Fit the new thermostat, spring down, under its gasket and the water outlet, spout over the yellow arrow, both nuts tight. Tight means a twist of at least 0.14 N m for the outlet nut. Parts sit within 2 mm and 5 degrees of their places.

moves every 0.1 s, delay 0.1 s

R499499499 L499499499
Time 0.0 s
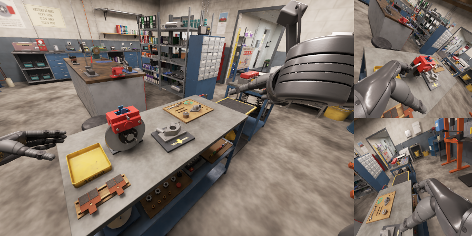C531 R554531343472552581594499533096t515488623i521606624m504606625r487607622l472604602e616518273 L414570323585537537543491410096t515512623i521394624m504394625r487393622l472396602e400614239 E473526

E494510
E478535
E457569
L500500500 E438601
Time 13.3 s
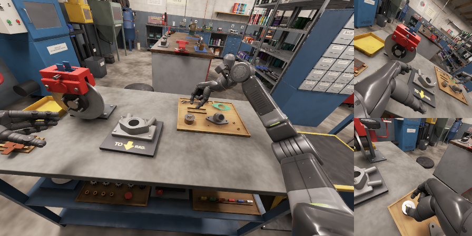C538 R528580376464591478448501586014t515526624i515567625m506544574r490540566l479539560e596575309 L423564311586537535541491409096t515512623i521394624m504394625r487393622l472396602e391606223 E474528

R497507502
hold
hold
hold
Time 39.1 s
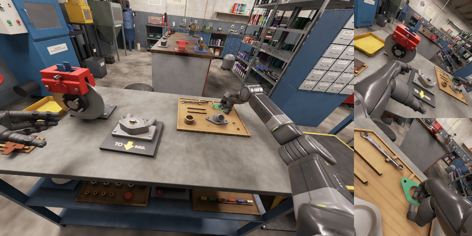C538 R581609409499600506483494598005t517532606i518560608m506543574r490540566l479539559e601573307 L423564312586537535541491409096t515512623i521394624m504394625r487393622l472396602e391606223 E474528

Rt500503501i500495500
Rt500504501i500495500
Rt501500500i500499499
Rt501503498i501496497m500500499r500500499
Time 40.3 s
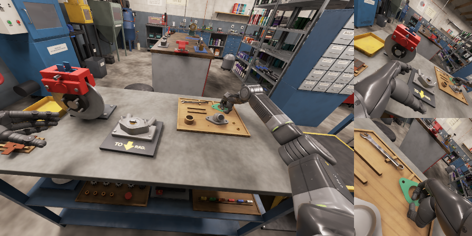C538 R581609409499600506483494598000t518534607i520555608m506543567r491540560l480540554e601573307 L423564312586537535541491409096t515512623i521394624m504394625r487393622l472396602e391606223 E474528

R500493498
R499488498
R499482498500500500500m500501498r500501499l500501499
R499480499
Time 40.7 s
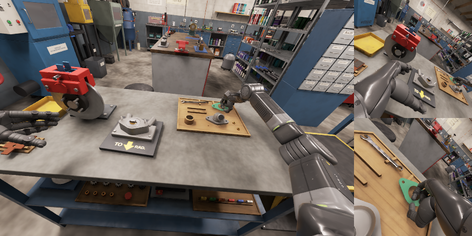C538 R581606409499600506483494598000t518534607i520555608m506543565r490540558l479540553e601572306 L423564312586537535541491409096t515512623i521394624m504394625r487393622l472396602e391606223 E474528

R500482499
R500488499m500501499r500501499l500501499
R500493499
hold
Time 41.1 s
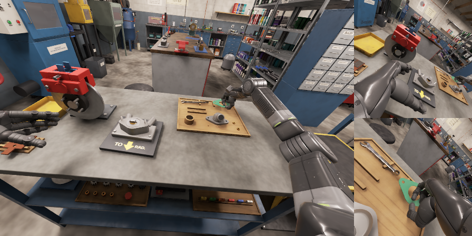C538 R581601409499600506483494598001t518534607i520555608m506545563r490541557l478541552e601570307 L423564312586537535541491409096t515512623i521394624m504394625r487393622l472396602e391606223 E474528

Rr500502499
hold
R497497497
R487492491
R474486484499501500500
R462482477498501500500
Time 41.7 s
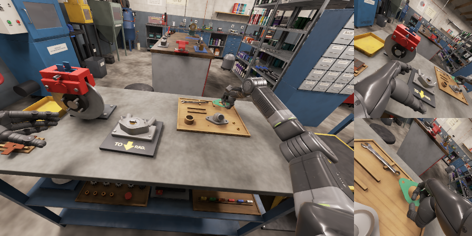C538 R580600408499600506483494598001t518534607i520555608m506545563r490543556l478542551e601570307 L423564312586537535541491409096t515512623i521394624m504394625r487393622l472396602e391606223 E474528

R455482473498501500500
R452483471498501500500
R451484471498501500500
R451485471497501500500e490498508
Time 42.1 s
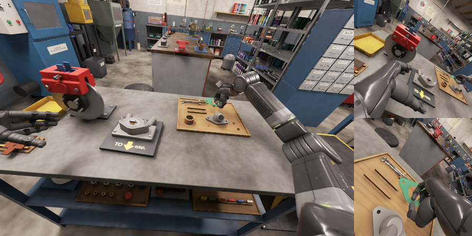C538 R561593397499600504485496599001t518534607i520555608m506545563r490543556l478542551e602570307 L423564312586537535541491409096t515512623i521394624m504394625r487393622l472396602e391606223 E474528

R450486471497501500500e486498510
R451486472498502500500e483499512
R450487471498502500500e479501514
R451489471497501500500e475501515
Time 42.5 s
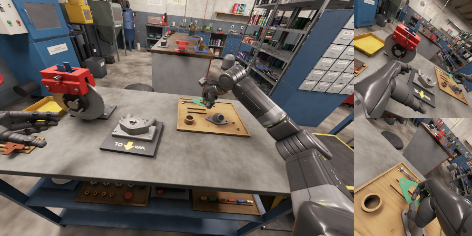C538 R541588387500600501487499599001t518534607i520555608m506545563r490543556l478542551e596570311 L423564312586537535541491409096t515512623i521394624m504394625r487393622l472396602e391607223 E474528

R449489470497501500500e471500516
R450489470498501500500
R450491470498502499500
R450492471497502499500
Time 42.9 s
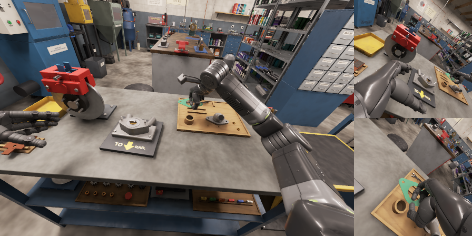C538 R524585377500600498489502599001t518534607i520555608m506545563r490543556l478542551e588570316 L423564312586537535541491409096t515512623i521394624m504394625r487393622l472396602e391606223 E474528

R449492470497501500500
R450493470498501500500e461495512
R450493470498501500500e463485511
R450494470497502500500e466475510
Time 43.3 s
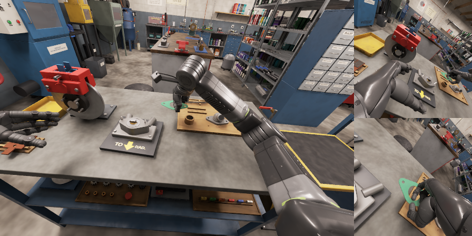C538 R505582366500600495491505599001t518534607i520555608m506545563r490543556l478542551e573570321 L423564312586537535541491409096t515512623i521394624m504394625r487393622l472396602e391606223 E474528

R450495470497502500500e466469509
R450498471497502500500t501510494i500492496e465468506
R451499472e464469503
R455501473498501501500e464476500
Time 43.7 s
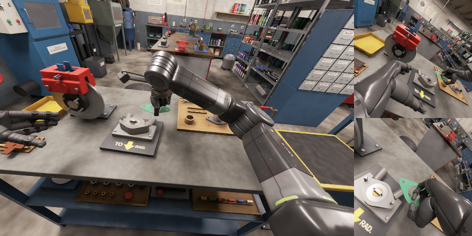C538 R485581354500600492494509599001t518534607i519555608m506545563r490543556l478542551e560558325 L423564311586537535541491409096t515512623i521394624m504394625r487393622l472396602e391606223 E474528

R461504476498502501500e466482499
R471509482e474491499
R481511488499501500500
R491507494
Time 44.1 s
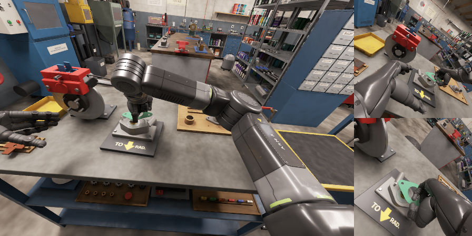C538 R468583345500599489496511599001t517534606i518555609m506545563r490543556l478542551e547550325 L423564311586537535541491409096t515512623i521394624m504394625r487393622l472396602e391606223 E474528

hold
hold
hold
hold
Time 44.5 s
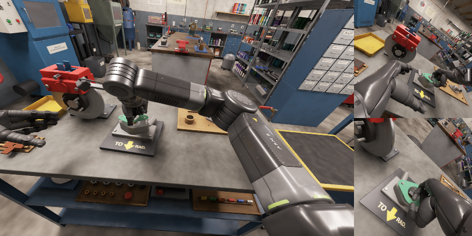C539 R466584344500599489496511599001t517534606i518555609m506545563r490543556l478542551e545551325 L423564311586537535541491409096t515512623i521394624m504394625r487393622l472396602e391606223 E474528

hold
hold
R502499500
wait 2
R502499499
hold
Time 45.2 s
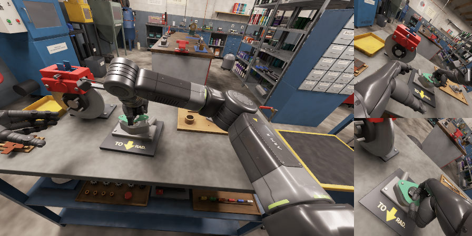C539 R466584344500599489496511599001t517534606i518555609m506545563r490543556l478542551e545551325 L423564311586537535541491409096t515512623i521394624m504394625r487393622l472396602e391606223 E474528

hold
R502500499502500504500
R503502499505499510500
R503503499506499513500
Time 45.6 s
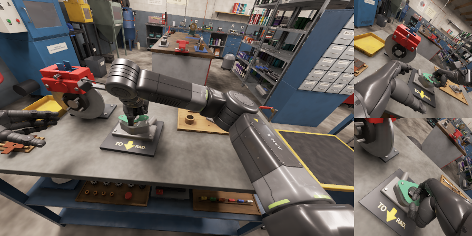C539 R466585344497599490496510599001t517534606i518555609m506545563r490543556l478542551e546551325 L423564311586537535541491409096t515512623i521394624m504394625r487393622l472396602e391606223 E474528

R503504500504499509500
R501499500499500499500
hold
hold
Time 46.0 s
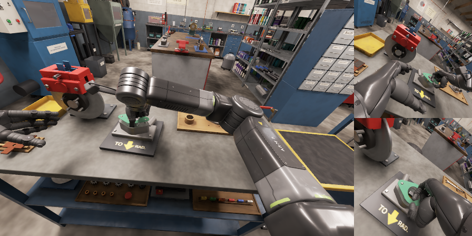C539 R466585344490599493494506600001t517534606i518555609m506545563r490543556l478542551e550554325 L423564311586537535541491409096t515512623i521394624m504394625r487393622l472396602e391606223 E474528

hold
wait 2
R501496499
R501495499
R501495499
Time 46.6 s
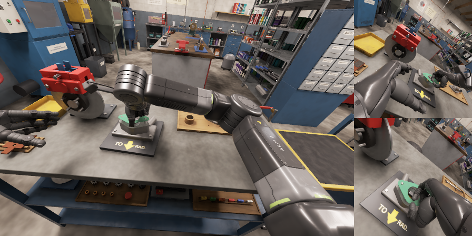C539 R466585344491599493494507600001t517535606i518556609m506545563r490543556l478542551e550554325 L423564311586537535541491409096t515512623i521394624m504394625r487393622l472396602e391606223 E474528

hold
hold
hold
R501499499501500500500t502508496i502491494
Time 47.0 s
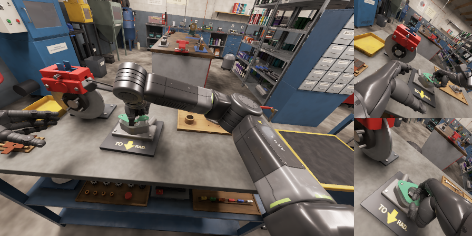C539 R466584344491599493494507600001t517535606i518556609m506545563r490543556l478542551e550553325 L423564311586537535541491409096t515512623i521394624m504394625r487393622l472396602e391606223 E474528

R501501499505500504500
R501503498509501507500
R502505498508501506500
R501505498
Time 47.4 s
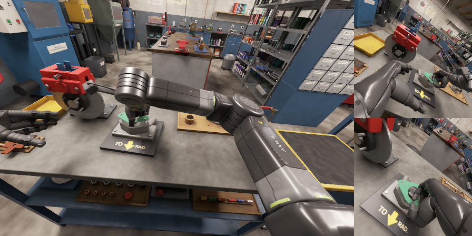C539 R466585344486599499495500600001t517534606i519555609m506545563r490543556l478542551e552555325 L423564311586537535541491409096t515512623i521394624m504394625r487393622l472396602e391606223 E474528

R501505500
R500505500
R501505500
R501505499
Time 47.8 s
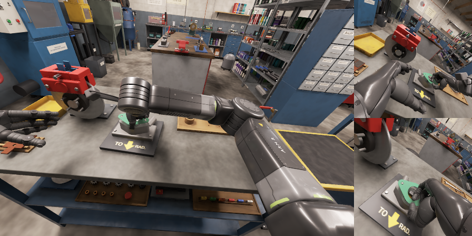C539 R466587344484599502495497600001t517534607i519555609m506545563r490543556l478542551e553556325 L423564311586537535541491409096t515512623i521394624m504394625r487393622l472396602e391606223 E474528

R501505499
R501505499
R501499499
hold
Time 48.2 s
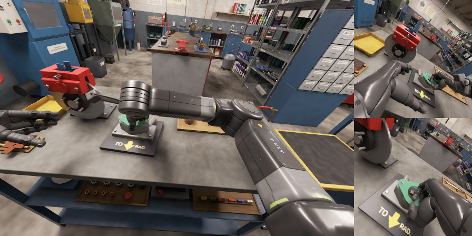C538 R466589344484599503495496600001t517534607i519555608m506545563r490543556l478542551e553557325 L423564311586537535541491409096t515512623i521394624m504394625r487393622l472396602e391606223 E474528

hold
hold
hold
hold
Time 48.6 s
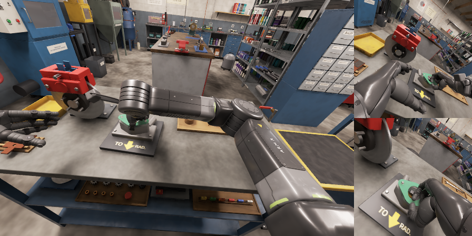C539 R466588344484599503495497600001t517534607i519555608m506545563r490543556l478542551e553557325 L423564311586537535541491409096t515512623i521394624m504394625r487393622l472396602e391606223 E474528

R501494499
R501490499
R501488499i502492495
R501491499
R501494500
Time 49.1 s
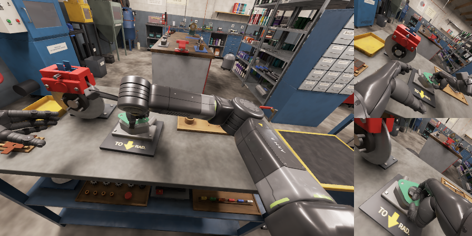C539 R466586344484599502495497600001t517534607i519555608m506545563r490543556l478542551e553556325 L423564311586537535541491409096t515512623i521394624m504394625r487393622l472396602e391606223 E474528

hold
hold
hold
R501500500497500498500
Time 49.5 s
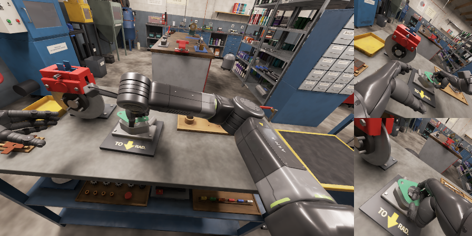C539 R466585344484599502495497600001t518534607i520555608m506545563r490543556l478542551e552555325 L423564311586537535541491409096t515512623i521394624m504394625r487393622l472396602e391606223 E474528

R501501501491501494500
R500503502489502493500
R500504501492502495500
R501505500
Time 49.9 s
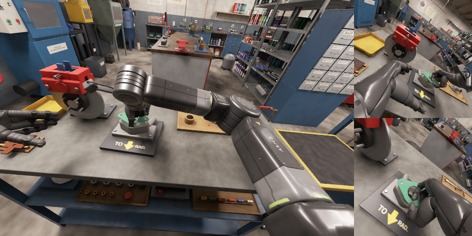C539 R466586345491599492497508600001t518534607i520555608m506545563r490543556l478542551e550555325 L423564311586537535541491409096t515512623i521394624m504394625r487393622l472396602e391606223 E474528

R501504499
R501505499
R501505499
R501505499t501509495i500493496
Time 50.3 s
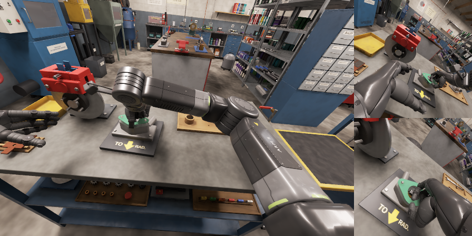C539 R466588344492599491497509600001t518534607i520555608m506545563r490543556l478542551e549556325 L423564311586537535541491409096t515512623i521394624m504394625r487393622l472396602e391606223 E474528

R501499499
hold
hold
hold
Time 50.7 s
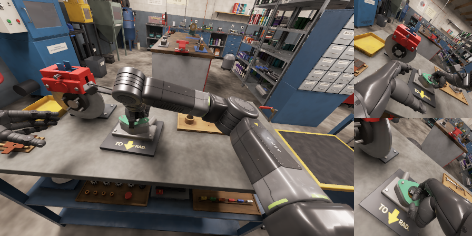C539 R466588344492599491497509600001t517534607i519555608m506545563r490543556l478542551e549556325 L423564311586537535541491409096t515512623i521394624m504394625r487393622l472396602e391606223 E474528

hold
hold
R501495500
R501492500
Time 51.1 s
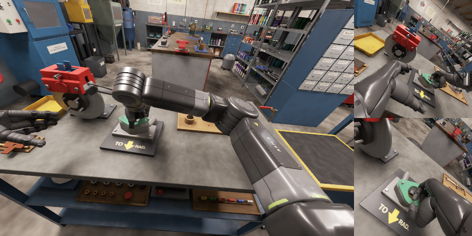C539 R466588344492599491497509600001t517534607i519555608m506545563r490543556l478542551e549556325 L423564311586537535541491409096t515512623i521394624m504394625r487393622l472396602e391606223 E474528

R501490500
R501491500
hold
hold
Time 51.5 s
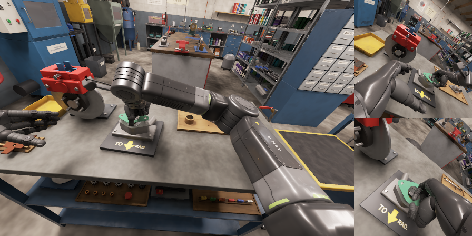C539 R466585345492599491497509600001t517534607i519555608m506545563r490543556l478542551e548554325 L423564311586537535541491409096t515512623i521394624m504394625r487393622l472396602e391606223 E474528

hold
R501499498500499502500
R502499498500498504500
R502499499501497505500
R502499499501498505500
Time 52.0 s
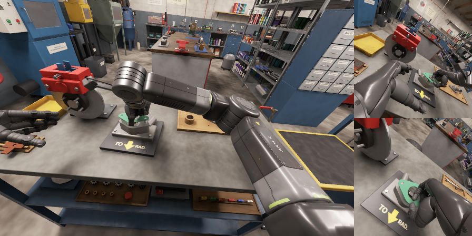C539 R466585344490599490496509599001t517534607i519555608m506545563r490543556l478542551e549555325 L423564311586537535541491409096t515512623i521394624m504394625r487393622l472396602e391606223 E474528

R501499499
hold
hold
hold
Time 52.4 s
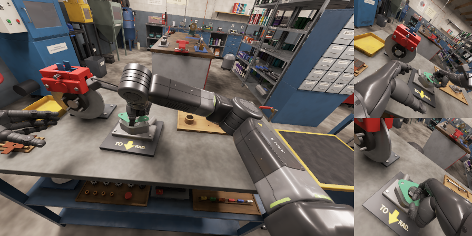C539 R466585344485599491494508599001t517534607i519555608m506545563r490543556l478542551e552556325 L423564311586537535541491409096t515512623i521394624m504394625r487393622l472396602e391606223 E474528

hold
R501501499
R500504499500499500500
R500505499
R500505500
R501504500
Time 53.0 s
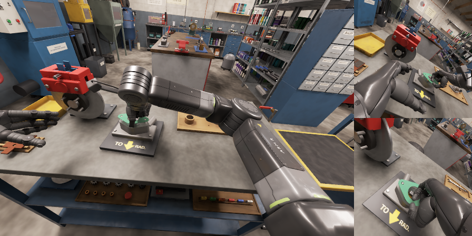C539 R466586344486599491493508599001t517534607i519555608m506545563r490543556l478542551e552557325 L423564311586537535541491409096t515512623i521394624m504394625r487393622l472396602e391606223 E474528

R501505500
R501504499
R501505499i501494497
R501499499t501505497i500497499m500500502r499500501l500500501
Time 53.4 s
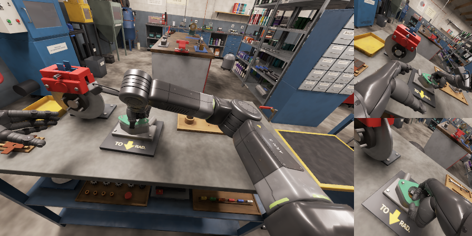C539 R466588344485599491493508599001t517534607i519555608m506545563r490543556l478542551e552558325 L423564311586537535541491409096t515512623i521394624m504394625r487393622l472396602e391606223 E474528

Rm500499503r500499503l501499502
Rm500499504l501499503
Rm500499503r500499503
Rm500500503
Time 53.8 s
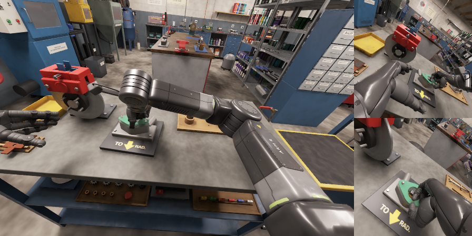C539 R466588344486599491493508599000t517534607i519555609m506544566r490542559l479541553e552558325 L423564311586537535541491409096t515512623i521394624m504394625r487393622l472396602e391606223 E474528

Rl500500501
Rt500502498i500498499m500500501
Rt500500501i500499500m500500499r500500499l500500499
Rt500499500i500501500l500500499
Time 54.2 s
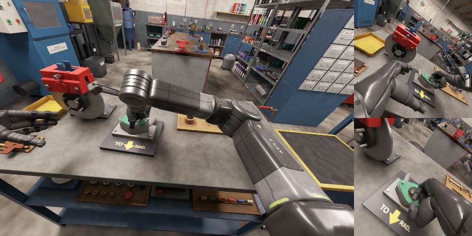C539 R466588344486599491493508599000t517534606i518556609m506544568r490542560l479540555e552558325 L423564311586537535541491409096t515512623i521394624m504394625r487393622l472396602e391606223 E474528

Rt500498500i500502500
Rt500497500i500503500
Rt500497500i499504500
Ri499505500
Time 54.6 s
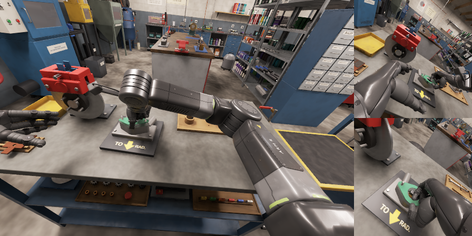C539 R466588344486599491493508599004t517532607i519557608m506544567r490541559l478540554e552558325 L423564311586537535541491409096t515512623i521394624m504394625r487393622l472396602e391606223 E474528

Rt500500499i499505500
Rt500501500i499504501
Ri499503501
R501493500
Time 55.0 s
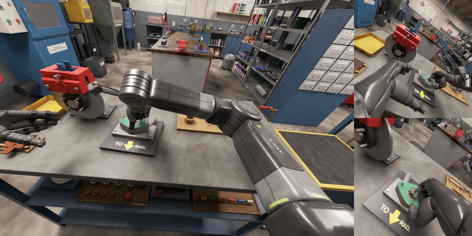C539 R466588344486599491493508599006t517531606i518561608m506544567r490541559l478540554e552558325 L423564311586537535541491409096t515512623i521394624m504394625r487393622l472396602e391606223 E474528

R501482500
R500471499i500502500m500500501r500500501l501500501
R500466499i500500499m500500504r500499504l500500502
R501473499m500500505r500499505l500500503
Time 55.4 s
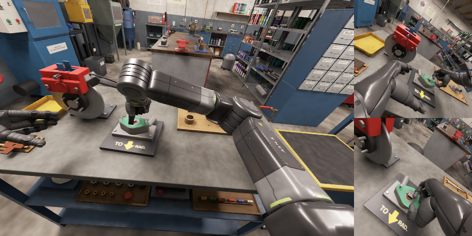C539 R466581344486599491493508599007t517532607i518563609m506544567r490541559l479540554e551555325 L423564311586537535541491409096t515512623i521394624m504394625r487393622l472396602e391606223 E474528

R501485499i500499500m500500505r500499505l500500503
Ri500499500m500500502r500500502
R501498500m500500502r500500502l500500502
Rm500500502
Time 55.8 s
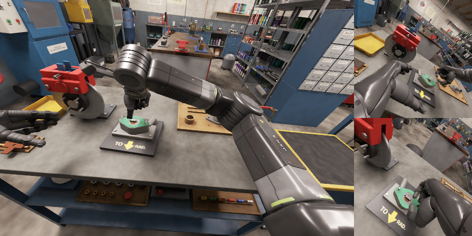C539 R466575344486599491493508599007t517531607i518563608m506543572r490540565l478540557e550552325 L423564311586537535541491409096t515512623i521394624m504394625r487393622l472396602e391606223 E474528

hold
Rl501499501
Rt500500501i500501502m500500501
Rt501494508i499509511m499501512r500500503
Rt501481517i498524517m498510532r499501525l501497513
Rt499464516i501536513m498538547r496526551l499508537
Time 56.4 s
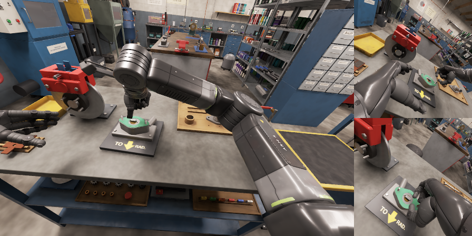C539 R466575344486599491493508599009t518530609i517565612m506543577r490540566l479539559e550552325 L423564311586537535541491409096t515512623i521394624m504394625r487393622l472396602e391606223 E474528

Rt500464508i503529505m498560538r496552551l495540547
Rt498476500i505518499m500552518r498563529l491566528
Rt498489498m501527503l492555507
Rm500510499r501518498l498528494
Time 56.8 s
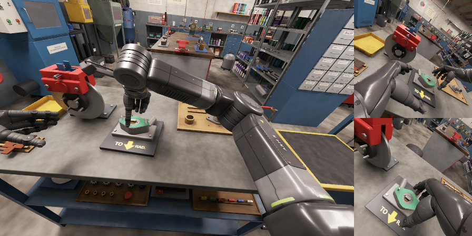C539 R466575344486599491493508599096t517490624i520604625m504601626r487595624l473587608e550552325 L423564311586537535541491409096t515512623i521394624m504394625r487393622l472396602e391606223 E474528

Rr501507498l501508496
R505498501500498500500t499509501i500495500m500496499r500497499l502495503
R513495504500493502500t499515502i500489501m500489500r500490500
R526493510501488503500t500514501i500490500m500488500r500488500
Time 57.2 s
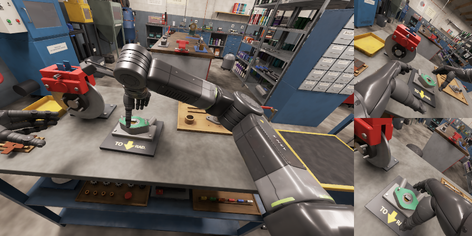C539 R466575344486599491492508599096t515490623i521603625m504605625r488605621l472602603e550552325 L423564311586537535541491409096t515512623i521394624m504394625r487393622l472396602e391606223 E474528

R541492516501485505500t500505500i500493499m500495500r500495500l500495502e553506497
R551494520500484505500t500502500i500500499m500495500r500495500l500499501
R556496521500485505500t500502500i500501500m500499500r500497500l500497501
R556498522500486504500t500511500i500497500m500497500
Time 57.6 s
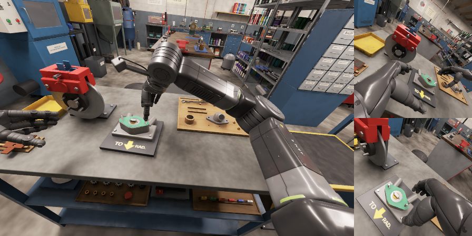C539 R480573350483598489474506596076t515502625i521592626m504594625r487594622l472594607e568554324 L423564311586537535541491409096t515512623i521394624m504394625r487393622l472396602e391606223 E474528

R554499522499487504500t500499500i501500500m500499500
R554500522499487504500t500507500i500495500m500496500
R554501522499487504500t500495500i500499500m500498500e542505479
R555501522499488504500m500499500
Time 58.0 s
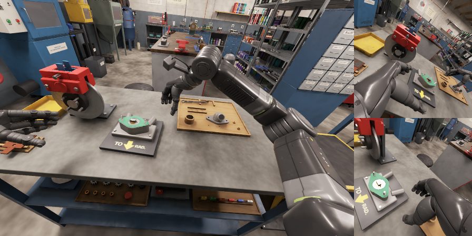C539 R501573358480597484456505590070t515506625i521591626m504591625r488591622l473589609e589559317 L423564311586537535541491409096t515512623i521394624m504394625r487393622l472396602e391606223 E474528

R554501522499488503500i500501500
R555503522499488503500
R553504521499488503500
R553505521499488503500
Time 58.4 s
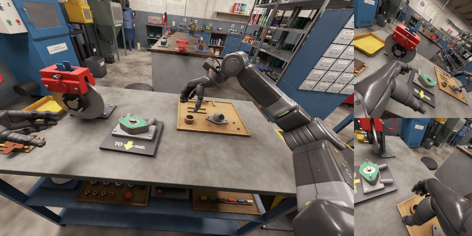C539 R523574367478595479441504581071t515504625i521590626m504590625r488591622l473589609e600560309 L423564311586537535541491409096t515512623i521394624m504394625r487393622l472396602e391606223 E474528

R553505521499488503500
R553507522499488503500
R553509522499488503500
R550512521498488503500
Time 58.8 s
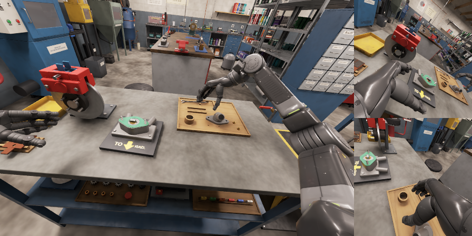C539 R544576375477594474429502570072t515503625i521590626m504590625r488591622l473589609e603561307 L423564311586537535541491409096t515512623i521394624m504394625r487393622l472396602e391606223 E474528

R545514518498488502500
R535516513499491501500
R524517508500495500500
R514514504
